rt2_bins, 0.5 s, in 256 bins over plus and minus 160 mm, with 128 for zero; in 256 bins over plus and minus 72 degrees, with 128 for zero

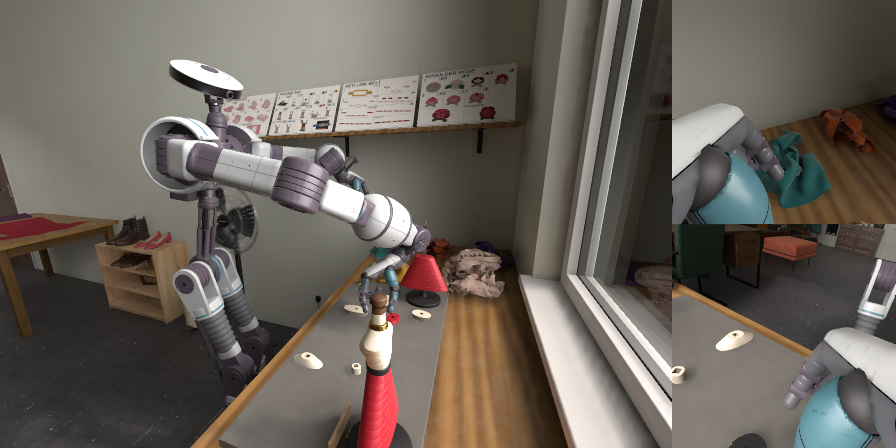R 629 -253 893, 0 -40 -92, -100 -6 2, 32, tips 21 22 153, 21 94 154, 9 54 92. L 572 244 1123, 38 -9 -92, -24 -97 0, 43, tips 22 -14 153, 22 -101 155, 9 -54 93. Base. Camera 639 -1113 1378, -14 96 -25, 99 14 -4

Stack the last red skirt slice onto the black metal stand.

0 141 142 112 128 127 92 187 128 128 128 128 128 128 128 128 128 128 128 128 128 128 128 163 128 128 128 128 128 128 128 128 128 128 128 128
